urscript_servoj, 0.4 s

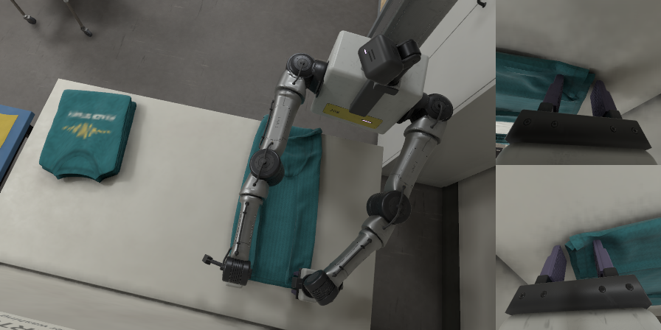R joints 86 4 -73 12 73 -89 -92, 744 -219 16, 0 0 -100, -99 -16 0, 46. L joints 85 -6 -79 25 86 -84 -51, 710 -5 19, 2 -19 -98, 99 15 -1, 47. Torso joints 143. Base. Camera 755 -215 1138, -33 -8 -94, -33 94 3
servoj([1.4955, 0.0725, -1.2741, 0.2129, 1.2690, -1.5570, -1.5990]) # right
rq_move(129) # right
servoj([1.4792, -0.1002, -1.3755, 0.4436, 1.4988, -1.4604, -0.8895]) # left
rq_move(127) # left
set_torso([0.143])
set_base([0.000, 0.000, 0.0000])

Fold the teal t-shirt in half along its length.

servoj([1.4774, 0.1116, -1.2599, 0.3055, 1.2536, -1.5861, -1.5512]) # right
rq_move(128) # right
servoj([1.4751, -0.1046, -1.3654, 0.4313, 1.5130, -1.4913, -0.8894]) # left
set_base([0.000, 0.000, -0.0005])
